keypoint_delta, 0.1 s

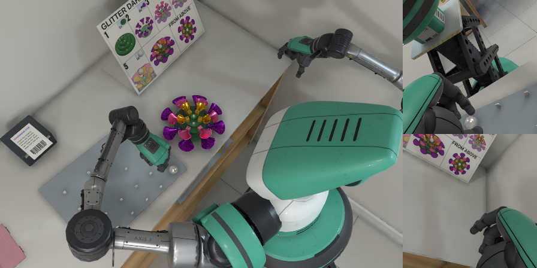R 362 906 714, 1 100 0, -59 1 81, 52, tips 15 1 125, 15 92 126, 6 43 74, -10 40 66, -22 39 59. L -67 1036 394, 1 100 2, -84 -1 55, 8, tips 15 -30 125, 15 -64 125, 7 -43 74, -10 -41 66, -22 -39 60. Camera 1938, 7 89 44, 100 -8 0

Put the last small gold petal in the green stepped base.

R500500500500499500500499500t501500499i500500500m500500500r500500501l500500500 L456500441501501487500500509t500500499i499500500m500500500r500500499l500500500
